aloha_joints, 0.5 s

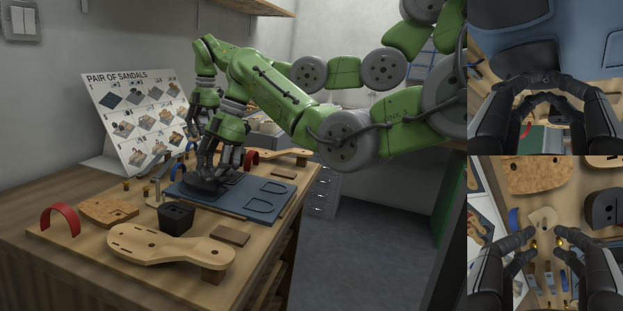R joints -1 22 46 36 133 131 -37, 619 -183 93, 0 1 -100, -99 15 0, 25, tips 18 -21 147, 18 20 147, -18 20 146, -18 -20 146. L joints -30 -18 63 67 108 139 135, 463 60 75, 17 24 -96, -95 28 -10, 5, tips 19 13 146, 18 -8 146, -18 -4 146, -18 7 146. Torso joints 767. Base. Camera 155 671 365, 36 -87 -33, -91 -41 7
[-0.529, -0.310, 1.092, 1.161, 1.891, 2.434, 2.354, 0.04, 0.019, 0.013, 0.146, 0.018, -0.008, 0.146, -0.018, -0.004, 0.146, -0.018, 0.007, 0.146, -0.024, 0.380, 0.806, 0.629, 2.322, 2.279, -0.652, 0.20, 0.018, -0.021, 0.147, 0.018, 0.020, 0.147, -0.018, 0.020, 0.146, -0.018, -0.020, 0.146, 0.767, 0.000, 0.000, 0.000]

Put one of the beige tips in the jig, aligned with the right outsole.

[-0.523, -0.303, 1.077, 1.162, 1.905, 2.423, 2.360, 0.00, 0.019, 0.005, 0.143, 0.018, 0.006, 0.140, -0.018, 0.012, 0.138, -0.018, -0.008, 0.139, -0.031, 0.383, 0.787, 0.634, 2.330, 2.259, -0.634, 0.20, 0.018, -0.020, 0.147, 0.018, 0.021, 0.147, -0.018, 0.020, 0.146, -0.018, -0.020, 0.146, 0.767, 0.000, 0.000, 0.000]
